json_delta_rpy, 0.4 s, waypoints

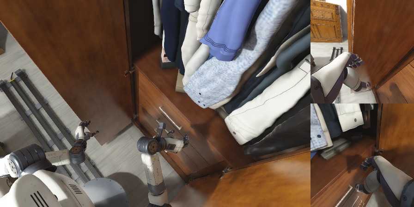R 622 -56 1157, 63 25 -73, 37 -93 0, 52, tips 14 13 125, 24 80 126, 6 80 125, -10 40 66, -21 39 60. L 327 327 941, 71 5 -71, 7 -100 0, 64, tips 15 -8 124, 21 -86 126, 4 -87 125, -13 -87 121, -28 -89 109. Base. Camera 305 -137 2224, 29 25 -92, 75 -66 6

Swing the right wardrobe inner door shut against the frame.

{"right": {"position": {"x": 0.0, "y": 0.1, "z": -0.3}, "thumb": {"thumb_x": -0.6, "thumb_y": 0.1, "thumb_z": 0.1}, "index": {"index_x": 0.0, "index_y": 0.4, "index_z": 0.0}, "ring": {"ring_x": -0.1, "ring_y": 0.0, "ring_z": 0.2}, "little": {"little_x": 0.1, "little_y": 0.0, "little_z": 0.1}}, "left": {"position": {"x": -68.0, "y": 67.7, "z": -15.4}, "rotation": {"roll": -0.2, "pitch": -0.3, "yaw": -0.3}, "grip": 0.67, "thumb": {"thumb_x": 0.0, "thumb_y": -0.2, "thumb_z": 0.0}, "index": {"index_x": -0.1, "index_y": 0.3, "index_z": 0.0}, "middle": {"middle_x": 0.0, "middle_y": -0.2, "middle_z": 0.0}, "ring": {"ring_x": -0.1, "ring_y": 0.2, "ring_z": 0.0}, "little": {"little_x": 0.0, "little_y": -0.4, "little_z": 0.1}}, "base": {"forward": 0.0, "left": 0.1, "turn_left": 0.0}}
